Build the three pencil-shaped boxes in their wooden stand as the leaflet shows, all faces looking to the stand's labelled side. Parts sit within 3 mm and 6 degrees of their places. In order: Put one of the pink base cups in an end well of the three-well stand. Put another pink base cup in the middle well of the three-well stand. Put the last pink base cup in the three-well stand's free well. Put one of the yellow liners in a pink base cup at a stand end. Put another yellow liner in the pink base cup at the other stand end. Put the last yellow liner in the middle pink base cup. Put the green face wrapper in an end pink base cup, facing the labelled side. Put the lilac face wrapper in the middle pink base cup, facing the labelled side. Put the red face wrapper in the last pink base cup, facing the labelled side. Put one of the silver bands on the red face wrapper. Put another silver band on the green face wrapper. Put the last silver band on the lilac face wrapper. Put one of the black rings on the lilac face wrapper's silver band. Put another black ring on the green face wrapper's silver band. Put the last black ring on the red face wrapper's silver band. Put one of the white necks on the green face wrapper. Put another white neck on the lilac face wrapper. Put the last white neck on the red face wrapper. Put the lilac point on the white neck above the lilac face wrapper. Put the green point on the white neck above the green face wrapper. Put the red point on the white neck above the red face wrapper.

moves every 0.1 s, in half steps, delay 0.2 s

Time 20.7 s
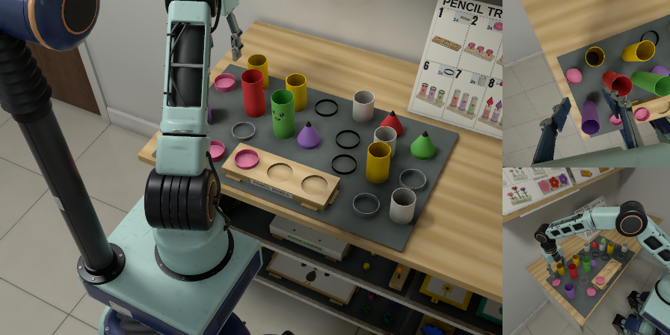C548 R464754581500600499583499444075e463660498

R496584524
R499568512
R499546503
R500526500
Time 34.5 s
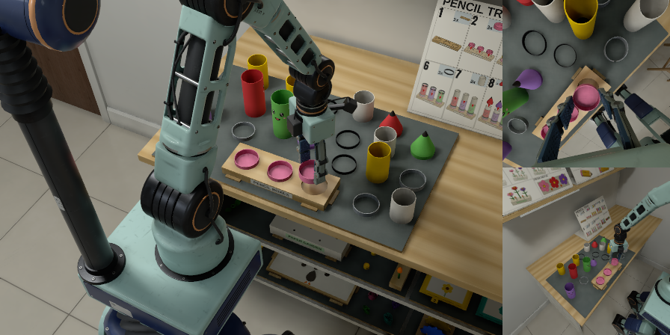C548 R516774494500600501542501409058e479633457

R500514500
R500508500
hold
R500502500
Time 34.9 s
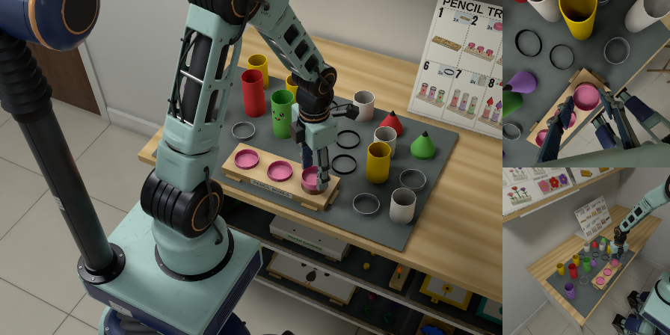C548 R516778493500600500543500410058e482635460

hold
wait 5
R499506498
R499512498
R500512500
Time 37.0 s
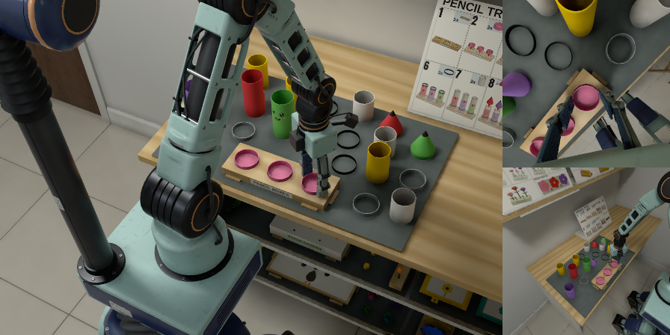C548 R516784493500600500543500410064e485637464

R500494500
R500484500
R504460500
R513430503
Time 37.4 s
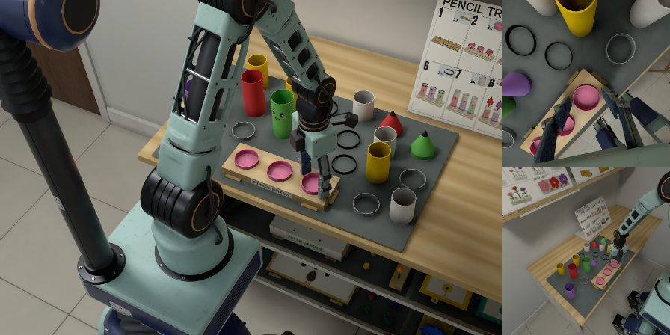C548 R516783493500600500543500410072e485637463

R529416508500498500496
R547416515500496500500
R568430520498496501500
R583448524498494501500
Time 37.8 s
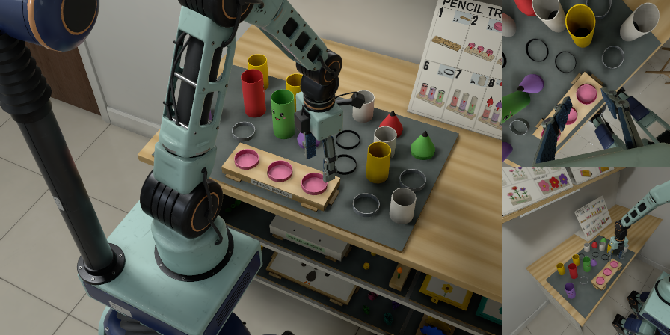C548 R520768494501600501544500410068e479632456

R594470527498494501500
R596488528500494500500
R587498526500494500500
R570502519500494500500
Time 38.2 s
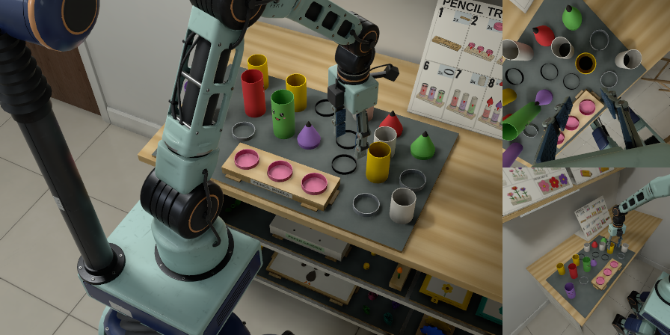C548 R539758500500600500547500412068e483633456

R549504514
R526510507
R511512504
R504512500
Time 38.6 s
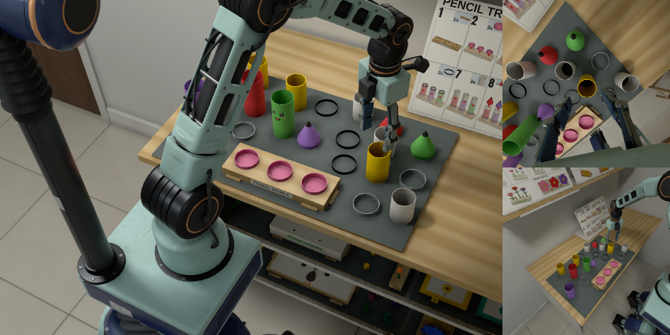C548 R552759503499600499550500413068e493640461

R502508499
R500504500
R498502501
hold
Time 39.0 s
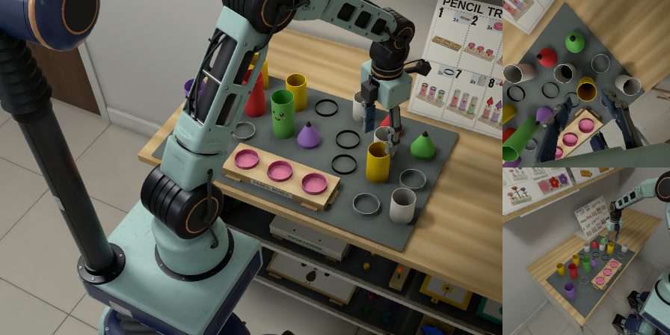C548 R553761503500600500550500413068e494641462

hold
hold
R504506498
R506516499
R504530500
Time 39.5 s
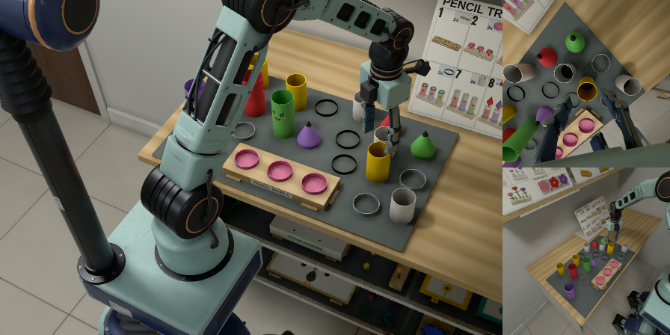C548 R553761503500600500550500413068e494641462

R502540499
R499544498
R500540500
R498530501
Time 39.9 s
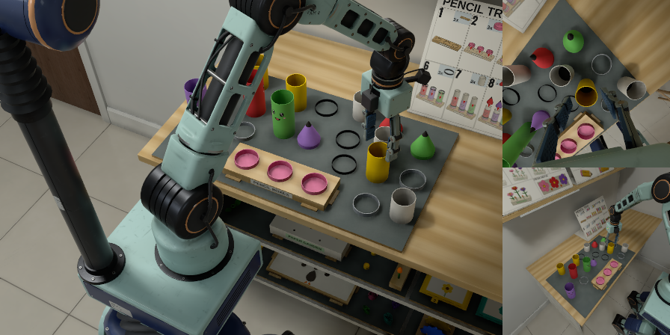C548 R554768503500600500550500413068e497643464

R498516501
R500508500
hold
hold
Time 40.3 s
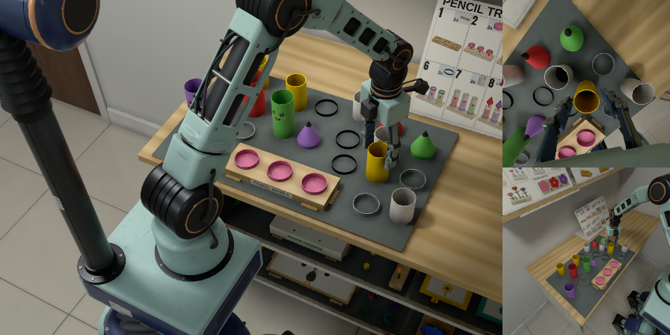C548 R554774503500600500550500413068e499646466

R500498500500500500480
hold
R500500500
hold
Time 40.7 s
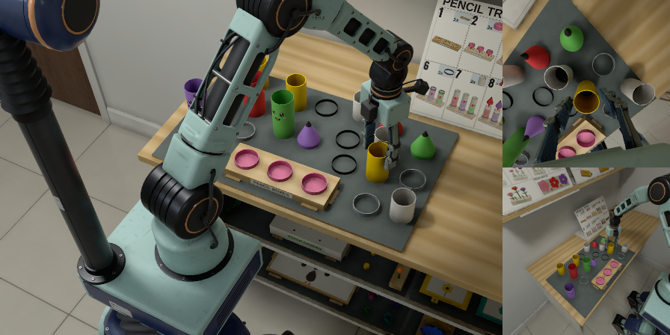C548 R554774503500600500550500413062e499646466

hold
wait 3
R497486499500498500500
R492468497500496500500
R474446493500490500500
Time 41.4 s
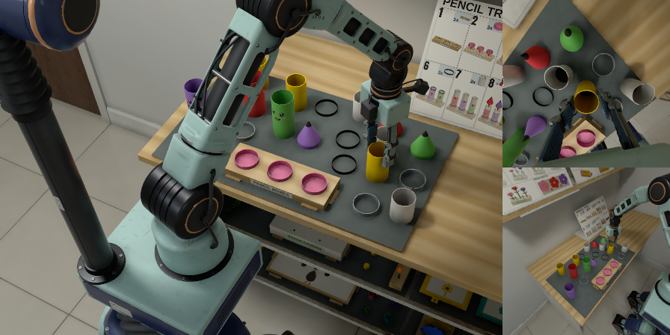C548 R554774503500600500550500413051e499646466

R454434487500482500500
R430448481500472500500
R415474477498466501500
R410492475499462503500
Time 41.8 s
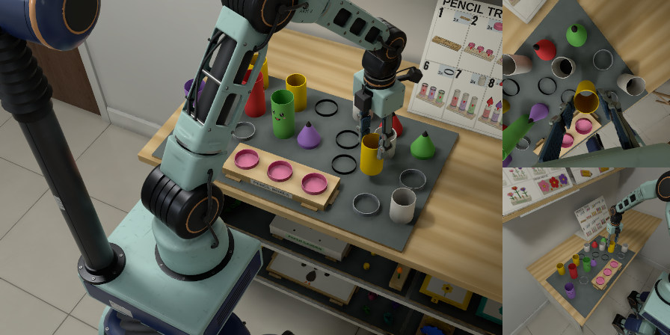C548 R548763502500600500557500418051e492639460

R410498475499462503500
R414500475501466502500
R423500480498470501500
R448500485498478501500
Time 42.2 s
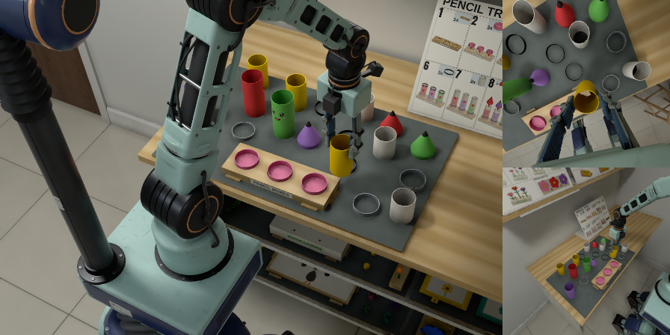C548 R529760497500600500577500436051e481631452

R470504493499488503500
R487510495
R497512499
R500510500500500500500
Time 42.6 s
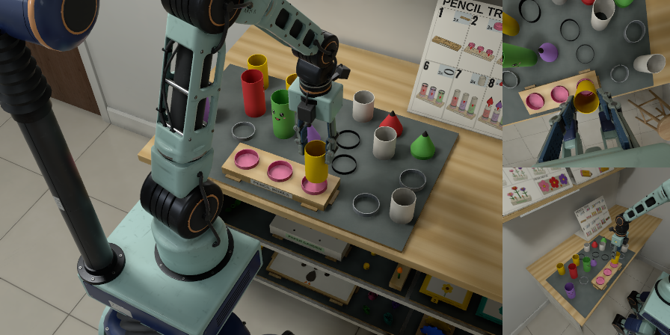C548 R517760494500600500587500450051e475628447

hold
R500502500
hold
hold
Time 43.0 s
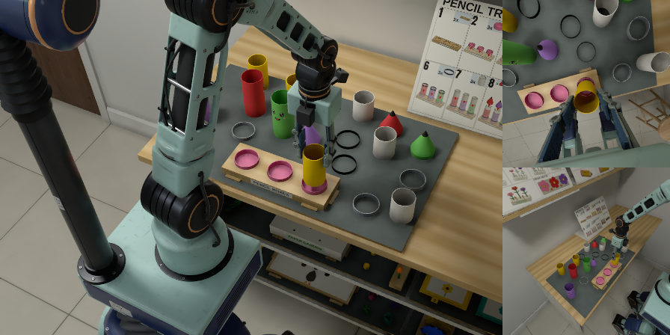C548 R516762493500600500587500450051e476629448

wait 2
R500506500
R500512500
R500514500
R497514499
R497512499
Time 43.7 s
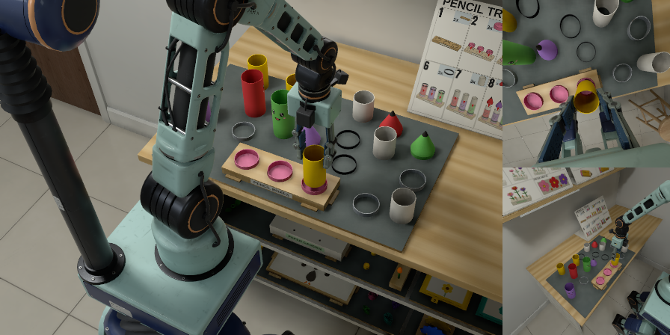C548 R516763493500600500587500450051e477629449

R500512500
R500516500
R500520500
R500518500
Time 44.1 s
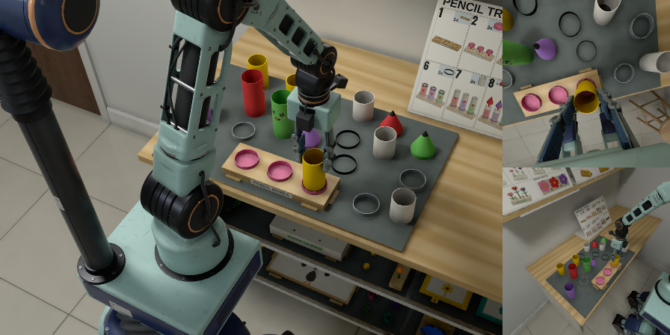C548 R516766493500600500587500450051e478630451

R500512500
hold
hold
R502502499500500500513
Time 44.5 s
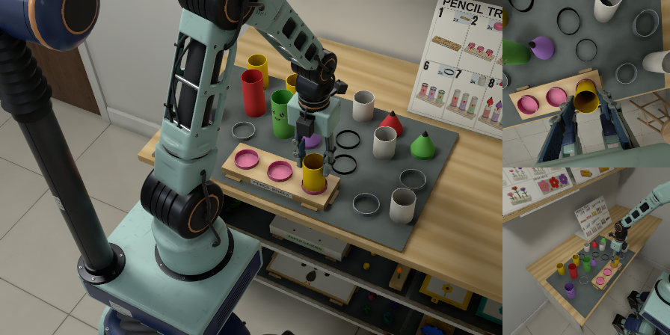C548 R516770493500600500587500450051e480631453

hold
hold
hold
R498494501
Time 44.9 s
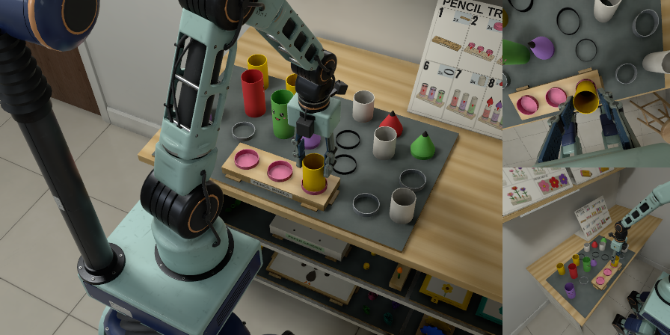C548 R516770493500600500587500450060e480631453

R501482502
R499460507
R498438514
R495438536500500500504
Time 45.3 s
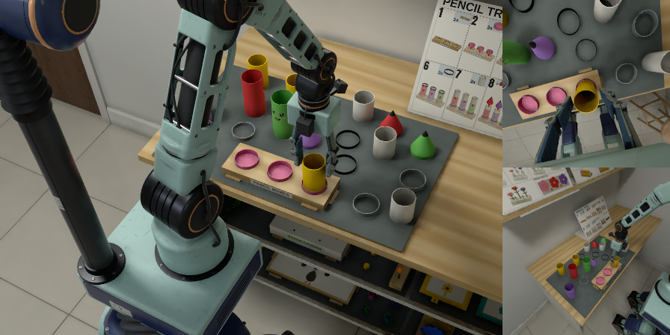C548 R516768493500600500587500450064e479631452

R493458563
R492482587
R489496599
R489502604
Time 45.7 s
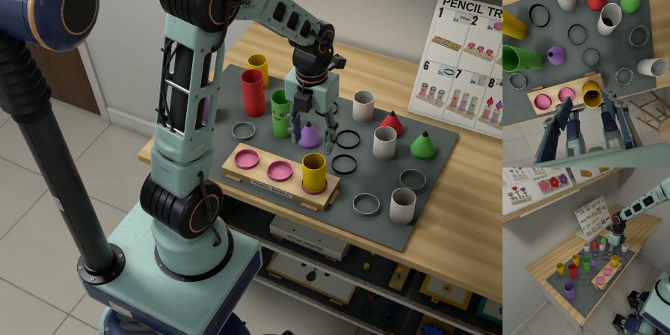C548 R516757501500600500587500450068e475629449

R490502605
R488500606
R487500605
R489502604
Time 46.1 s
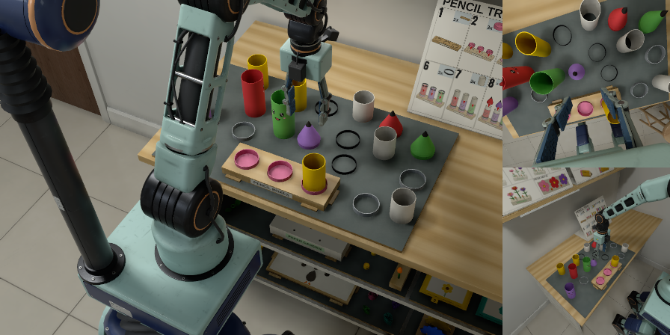C548 R513756523500600499587500450068e478635462

R489502608
R490500605
R491500598
R491500585
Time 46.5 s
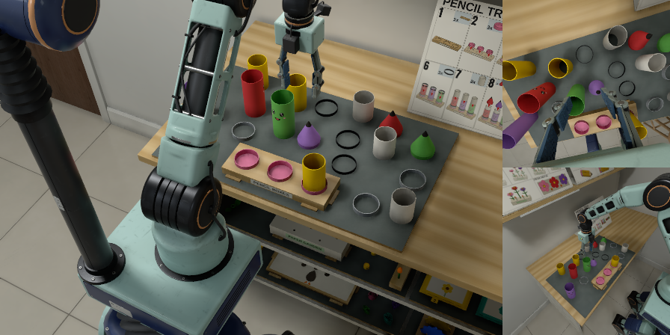C548 R511756547500600499587500450068e481644477

R493502566
R497508539
R500518518
R499522507
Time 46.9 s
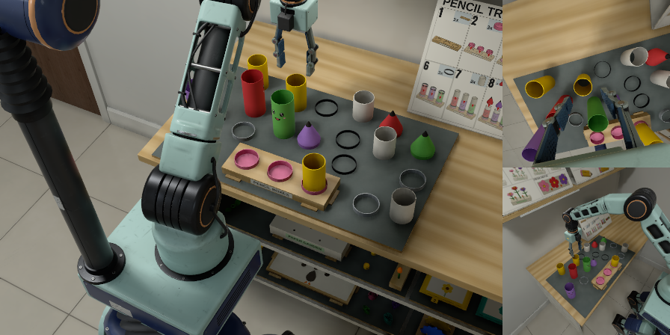C548 R509756565500600499587500450068e482655489

R499516503
R500512500
hold
R502504499
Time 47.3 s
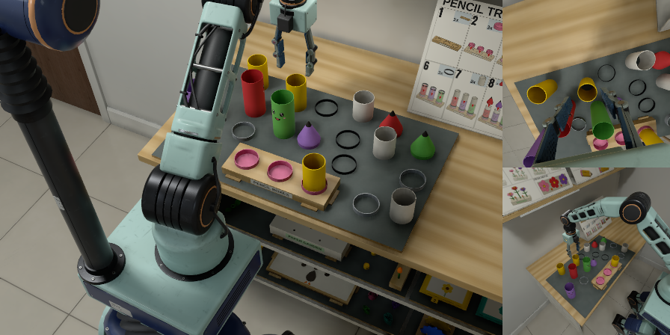C548 R509760568500600500587500450068e482657491

hold
hold
hold
R501506497
R503514496
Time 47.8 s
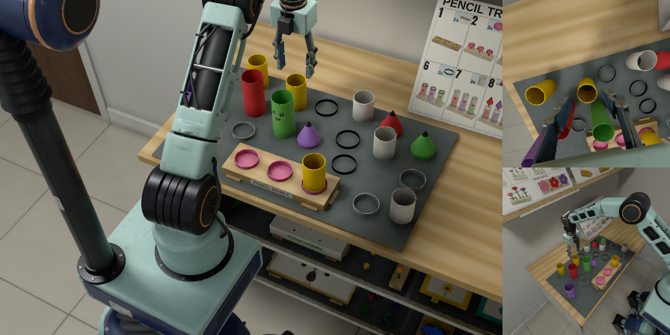C548 R509761568500600500587500450068e482658491

R503528496
R502540499e512514507
R500544500
R500540500
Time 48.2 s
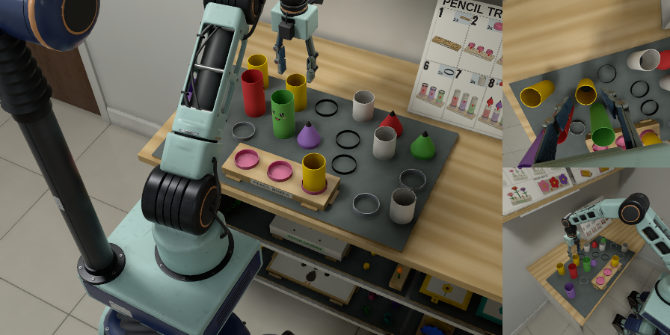C548 R509765567500600500587500450068e483658492

R500528500
R500516500
R500508500
hold
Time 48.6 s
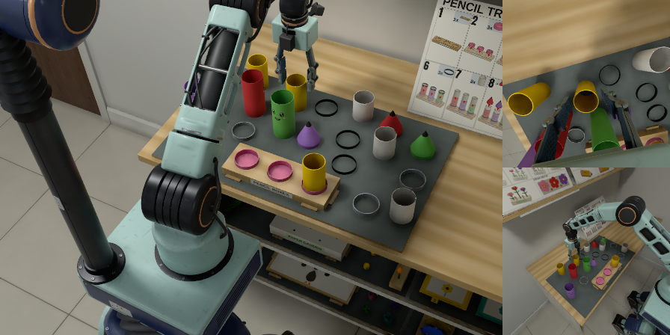C548 R510773567500600500587500450068e485662494

hold
R500500500500500500480
hold
hold
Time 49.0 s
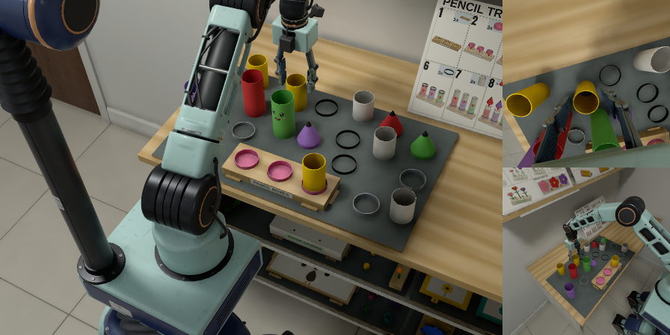C548 R510774567500600500587500450068e485662494

hold
hold
hold
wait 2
R500486500
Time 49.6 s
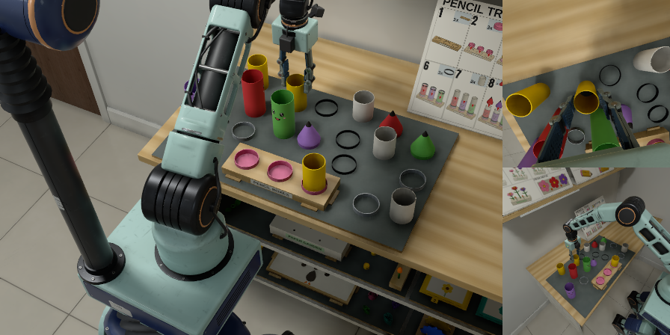C548 R510774567500600500587500450051e485662494

R500468500
R500436500
R500410500
R499396498
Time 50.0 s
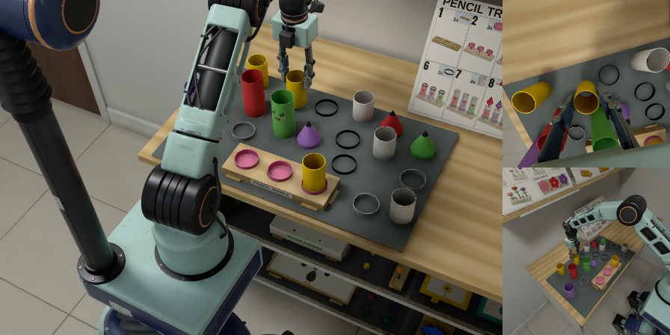C548 R509769567500600500587500450051e484661493

R496394493
R486398476
R472410456
R457440432
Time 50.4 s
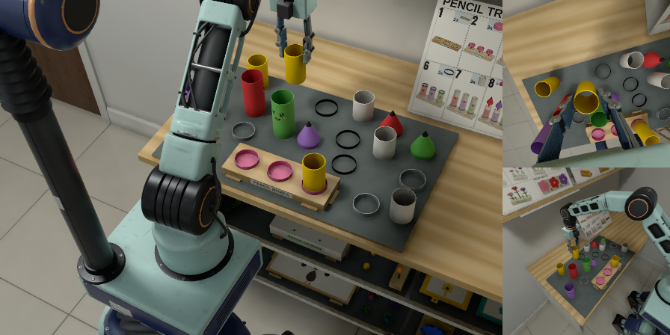C548 R509746566500600500587500450051e482653487

R449468416
R442488406
R441498404
R442506406
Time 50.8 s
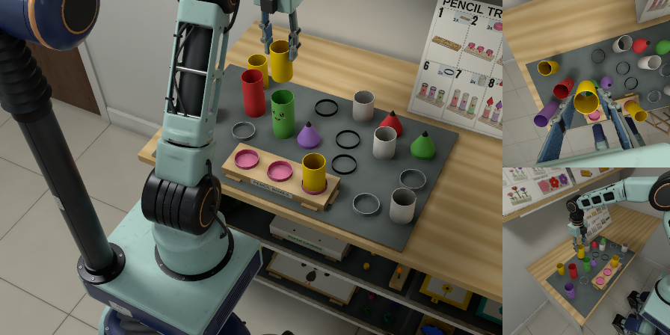C548 R499735550500600501587500450051e475639473

R444514409
R447534415
R450556422
R458576434
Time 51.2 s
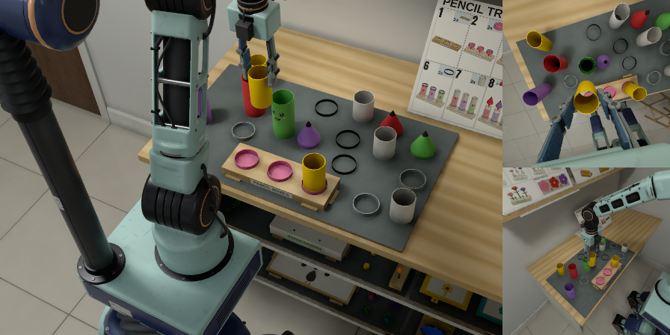C548 R487737530500600501587500450051e467629456

R467584447
R478578464
R488562481
R496542493
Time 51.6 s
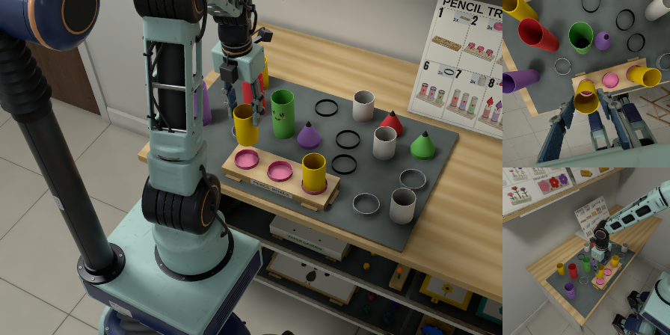C548 R478754517500600500587500450051e464627451

R501522497
R502508499
R500504500
hold
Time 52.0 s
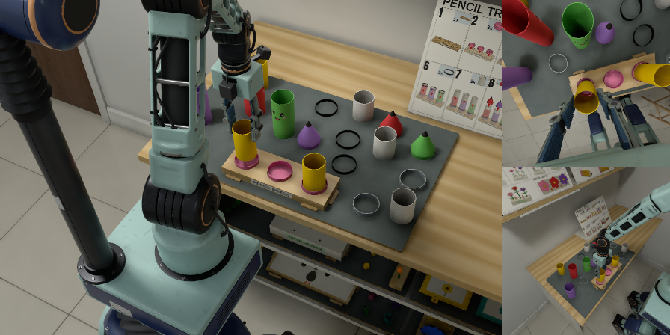C548 R477762516500600500587500450051e465629455

hold
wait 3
R500506500
R497510499
R497512499
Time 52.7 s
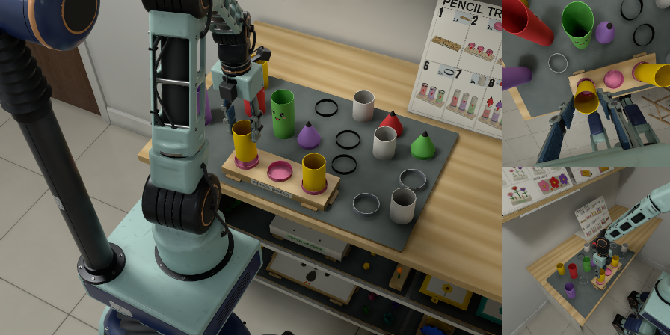C548 R477762516500600500587500450051e465629456

R500512500
R500512500
R500512500
R500516500
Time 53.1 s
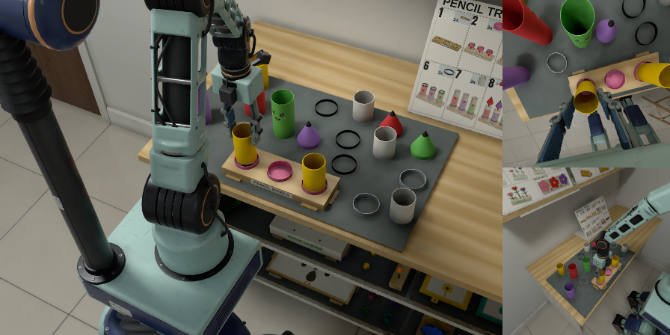C548 R477765516500600500587500450051e466630458

R500520500
R500518500
R500512500
hold
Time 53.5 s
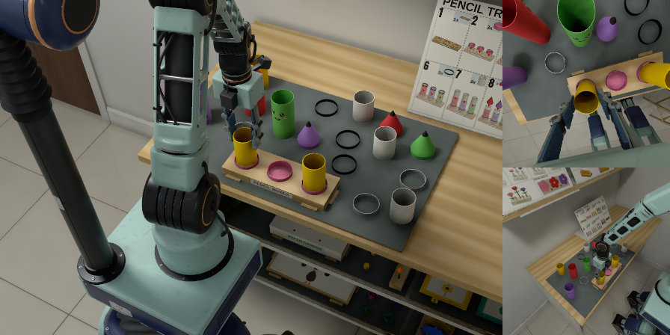C548 R477769516500600500587500450051e467631460

hold
hold
R500500500500500500513
hold
hold
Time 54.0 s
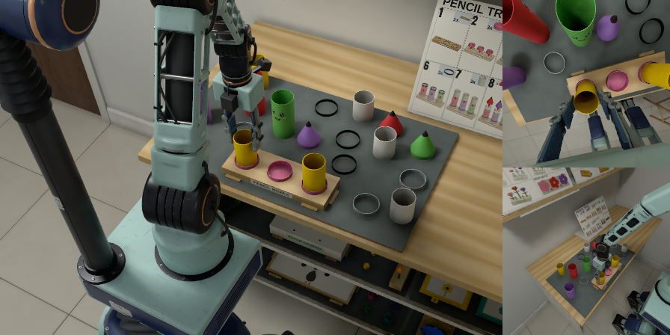C548 R477770516500600500587500450051e467632461

hold
R500494500
R500482500
R500460504
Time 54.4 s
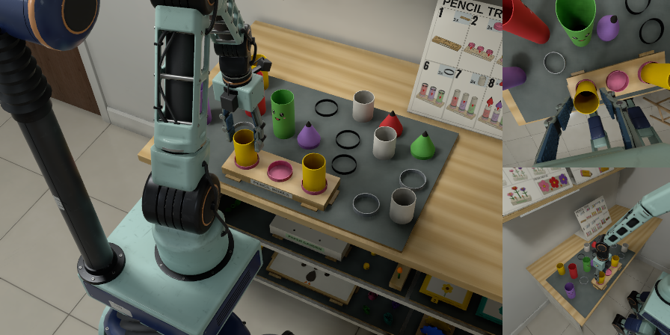C548 R477770516500600500587500450064e467632461

R501438515
R503440537500500500504
R507462564
R509484587500500500500
